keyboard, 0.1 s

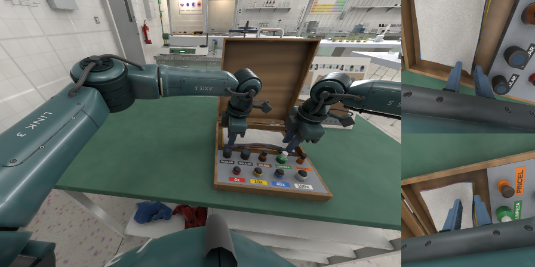R 307 329 334, 2 99 13, -10 13 -99, 24. L 110 328 360, 0 99 13, -12 13 -98, 24. Base. Head 6 40. Camera 1181, 0 64 77, 100 0 0

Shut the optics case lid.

R> r13 s2 L> r13 s1
